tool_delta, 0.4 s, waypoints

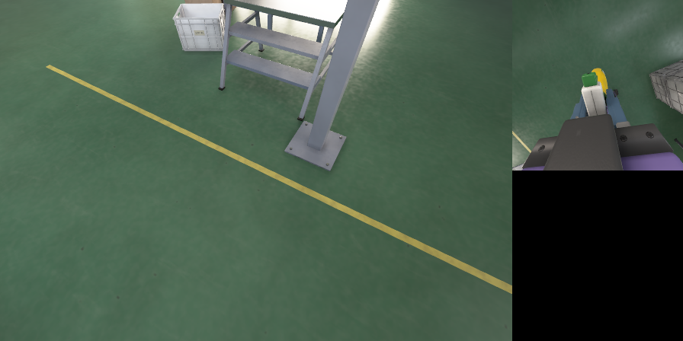R 313 301 -1569, 11 99 -13, -74 0 -68, 32. Base. Camera 1442, -2 85 53, 100 3 0

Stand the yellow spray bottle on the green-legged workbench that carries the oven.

R500500498500500500468 B616463491
